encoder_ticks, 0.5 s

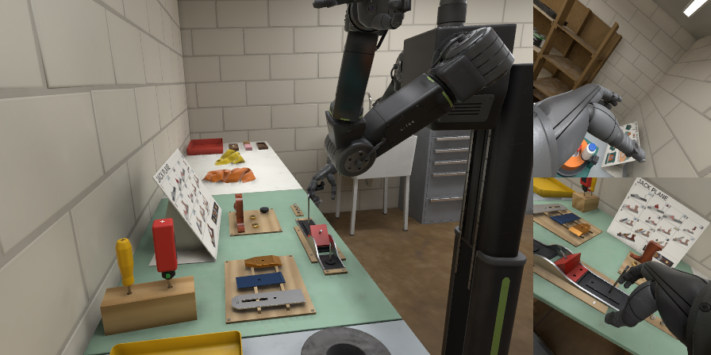R joints 2 61 -49 126 15 -43 61, 351 -173 959, -5 24 -97, 98 22 0, 54, tips 13 7 104, 20 74 106, 6 74 105, -9 34 56, -18 33 50. L joints 49 -5 30 135 -65 -71 73, 364 522 1453, 68 72 -14, 72 -69 -5, 81, tips 13 10 103, 18 -89 104, 3 -90 105, -11 -90 102, -24 -88 86. Torso joints 922. Base. Camera 427 993 1357, 10 -96 -27, -100 -9 -3
2075,2744,1494,3481,2220,1561,2738,54,13,7,104,20,74,106,6,74,105,-9,34,56,-18,33,50,2604,1994,2394,3590,1309,1237,2881,81,13,10,103,18,-89,104,3,-90,105,-11,-90,102,-24,-88,86,922,0,0,2048

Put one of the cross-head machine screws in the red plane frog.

2188,2778,1444,3267,2315,1665,2601,24,13,23,105,20,58,106,5,58,105,-9,33,56,-18,33,49,2603,1993,2394,3591,1309,1237,2882,81,13,10,103,18,-89,104,3,-90,105,-11,-90,102,-24,-88,86,923,0,0,2048
